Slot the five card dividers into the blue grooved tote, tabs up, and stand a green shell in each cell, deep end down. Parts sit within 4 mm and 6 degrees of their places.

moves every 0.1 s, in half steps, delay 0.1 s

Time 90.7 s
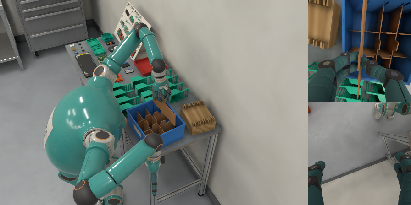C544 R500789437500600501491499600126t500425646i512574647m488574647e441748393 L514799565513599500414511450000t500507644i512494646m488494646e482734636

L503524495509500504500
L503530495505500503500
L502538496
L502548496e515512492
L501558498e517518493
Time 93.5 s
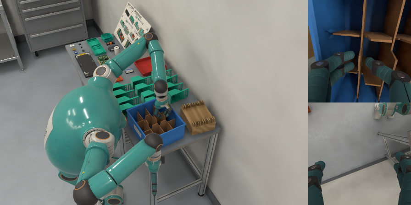C544 R500789437500600501491499600126t500425646i512574647m488574647e441748393 L515829563510599506414511450019t500519645i512483647m488483646e495744629

L499474502
L502458514500506500500
L503446535499514502500
L505452565499526502500
L508472596498538504500e420506583
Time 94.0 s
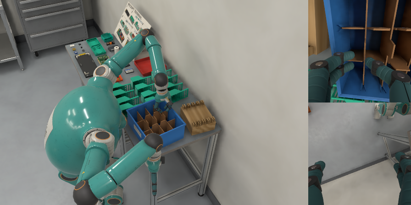C544 R500789437500600501491499600126t500425646i512574647m488574647e441748393 L515819568510599505411511457019t500519645i512483646m488482646e490741633

L510488617498546504500e409522587
L512496623498550504500e406528580
L511500624498550504500e409530566
L511502624498550504500e414526551
L511500624500552504500
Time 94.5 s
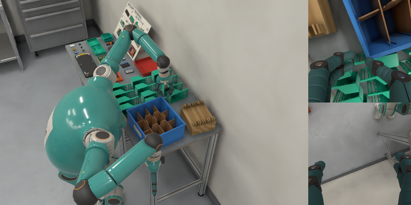C544 R500789437500600501491499600126t500425646i512574647m488574647e441748393 L518816600508600500400508498019t500519645i512483646m488482646e466747654

L511500624501552503500
L512500623501552503500
L512500623501552503500
L514500623501552503500
L514500623502550501500
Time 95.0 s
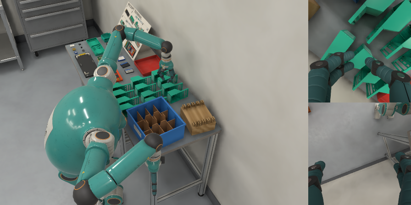C544 R500789437500600501491499600126t500425646i512574647m488574647e441748393 L522816634504600497410505544019t500519645i512483646m488482646e449752662

L512508623502550501500
L512524623502552501500
L512540623504550502500
L511554615504548500500e529508496
L511552595503540499500e532504494
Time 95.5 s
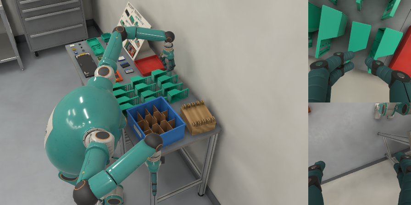C544 R500789437500600501491499600126t500425646i512574647m488574647e441748393 L525822668500600498439502579019t500519645i512483646m488482646e449755662

L509532567503528499500e525506495
L506514537503516499500
L503504513
hold
hold
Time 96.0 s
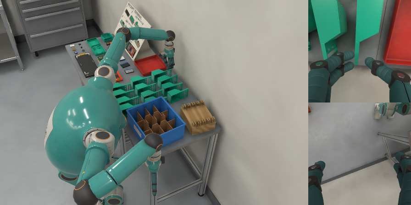C544 R500789437500600501491499600126t500425646i512574647m488574647e441748393 L526828680500600500454500589019t500519645i512483646m488482646e454756661

hold
hold
L501500498
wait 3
L503500499500502500500
L507500495 B499499503
L515500492500502500500 B499499506
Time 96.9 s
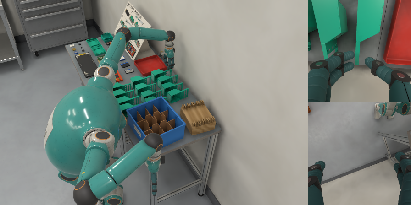C544 R500789437500600501491499600126t500425646i512574647m488574647e441748393 L527828680500600500455500589019t500519645i512483646m488482646e455756661

L522500487500504500500 B498500509
L529502483500506500500 B498500511
L534502481500506500500 B497499514
L541500476500506500500 B497499516
L547500472500506500500 B496499518
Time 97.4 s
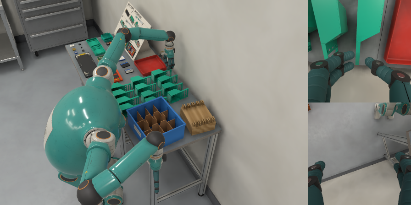C544 R502789440500600501488499599126t500425646i512574647m488574647e445748393 L527829680500600500455500589019t500519645i512483646m488482646e455757661

L550502471500508500500 B496499520
L553502471500508500500 B496499521
L556500470500508500500 B496499522
L559500467500510500500 B495499523
L557500466500510500500 B495499523
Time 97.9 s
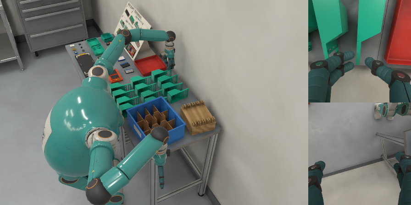C544 R506789446500600501480499598126t500425646i512574647m488574647e453748395 L527829680500600500455500589019t500519645i512483646m488482646e456758658

L555500467500510500500 B496499523
L556502468501508498500e551506474 B496499522
L556502470501508498500e550502471 B496499521
L550500471500508500500 B496499520
L544500475500508500500 B496499518
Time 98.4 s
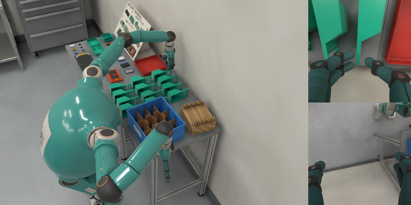C544 R510789453500600501472499596126t500425646i512574647m488574647e461748398 L527829680500600500455500589019t500519645i512483646m488482646e457761654

L540500478500506500500 B496499516
L534502481500506500500 B497500514
L529502483 B498500511
L521500488500504500500 B499500508
L514500494 B499499506
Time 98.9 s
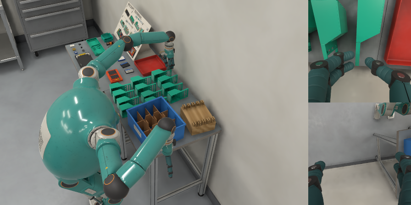C544 R512789458500600501467499594126t500425646i512574647m488574647e467748400 L526829680500600500455500589019t500519645i512483646m488482646e458764650

L508500497
hold
L501500498
hold
hold
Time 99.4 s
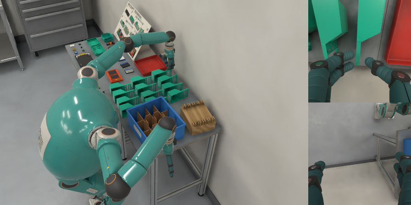C544 R513789459500600501466499594126t500425646i512574647m488574647e468748400 L527829680500600500455500589019t500519645i512483646m488482646e459765648

L503516499
L504534497
L504552497
L503558499
L501552503
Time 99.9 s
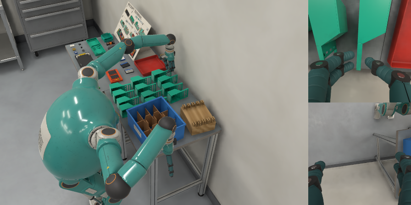C544 R513789459500600501466499594126t500425646i512574647m488574647e468748401 L527835679500600500455500589019t500519645i512483646m488482646e460768648

L501540503
L499528502
L499518502
L499508502
hold
